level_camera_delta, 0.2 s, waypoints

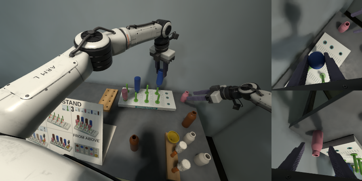R 377 474 440, -43 71 56, -80 0 -60, 69. L 161 345 513, 20 97 17, 63 0 -78, 43. Base. Head 20 44. Camera 560, 0 70 72, 100 0 0

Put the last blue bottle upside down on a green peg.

R476540530501500500500 L500566500499500500490 E500500
